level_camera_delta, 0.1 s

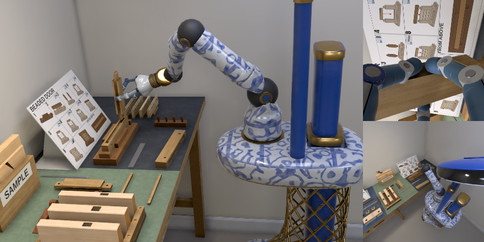R -309 720 1819, -91 36 19, 20 81 -55, 31, tips 0 -11 145, 9 6 147, -42 24 147. Base. Camera 908, -3 43 90, 100 8 0

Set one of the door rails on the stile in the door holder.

R500505500500501500485t500503498i491503497m514491498
